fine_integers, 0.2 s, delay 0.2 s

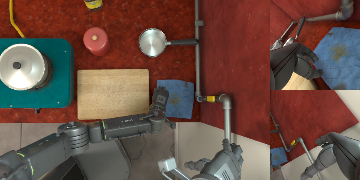R 514 54 1197, 0 0 -100, 100 0 0, 81, tips 13 -10 103, 18 89 104, 3 90 105, -11 90 102, -24 88 86. L 542 182 678, 1 1 -100, -74 -67 -2, 26, tips 12 -20 104, 18 -59 106, 3 -59 105, -10 -59 102, -23 -61 92. Camera 424 236 1700, 3 3 -100, 88 -47 1
51364,5408,119700,-22211,-22212,39,8060,1252,-1034,10329,1776,8898,10428,330,8962,10528,-1056,8989,10218,-2366,8784,8576,54247,18156,67785,-28564,12697,-40,2556,1247,-2044,10449,1756,-5869,10555,347,-5851,10491,-1045,-5919,10224,-2333,-6082,9202

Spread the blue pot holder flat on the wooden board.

51370,5414,119695,-22205,-22215,27,8060,1252,-1034,10329,1776,8898,10428,330,8961,10529,-1056,8989,10218,-2366,8784,8577,54187,18054,64783,-28593,12646,-53,2525,1228,-2018,10453,1755,-5880,10476,345,-5849,10446,-1048,-6002,10227,-2315,-6090,9201
